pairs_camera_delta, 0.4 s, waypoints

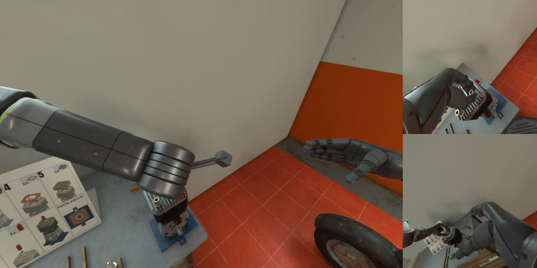R 303 61 363, -97 23 -1, -14 -55 82, 96, tips 15 -12 123, 21 106 124, 4 106 125, -13 107 122, -28 104 102. L -65 144 429, 0 79 61, 28 58 -76, 4, tips 16 -38 124, 24 -58 125, 6 -56 125, -11 -43 56, -22 -42 51. Base. Camera 639, 0 -80 -61

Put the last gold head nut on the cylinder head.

R: position x=+0 y=+0 z=+0 thumb thumb_x=+0 thumb_y=+0 thumb_z=+0 middle middle_x=+0 middle_y=+0 middle_z=+0 ring ring_x=+0 ring_y=+0 ring_z=+0 | L: position x=+1 y=+5 z=+4 grip=-4 thumb thumb_x=+0 thumb_y=-10 thumb_z=-3 index index_x=-1 index_y=+6 index_z=-2 middle middle_x=-1 middle_y=+5 middle_z=-3 ring ring_x=+0 ring_y=+0 ring_z=+0 little little_x=+1 little_y=+1 little_z=+1 | base forward=+0 left=+0 turn_left=+0.0
